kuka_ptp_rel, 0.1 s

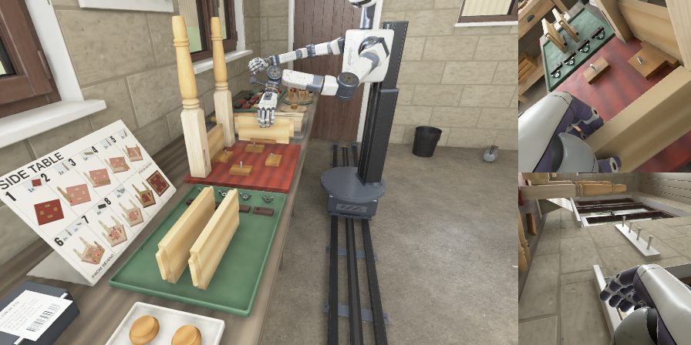R joints 70 66 -79 88 2 21 32, 687 -286 1000, 85 21 -47, 8 85 52, 60, tips 15 9 124, 21 84 126, 4 84 126, -13 85 121, -27 87 109. L joints 58 44 -44 69 24 -91 76, 666 491 885, 4 0 -100, -39 -92 -1, 15, tips 15 -32 124, 21 -62 125, 5 -61 125, -12 -60 122, -27 -59 109. Torso joints 648. Base. Camera 741 1695 1284, -3 -88 -47, -100 6 -3

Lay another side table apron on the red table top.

R: PTP_REL {A1 0.00, A2 -0.04, A3 -0.01, A4 -0.06, A5 -0.01, A6 0.02, A7 0.01}
L: PTP_REL {A1 0.09, A2 -0.86, A3 0.10, A4 -2.05, A5 -0.10, A6 0.47, A7 0.24}
L: GRIP(0.1)
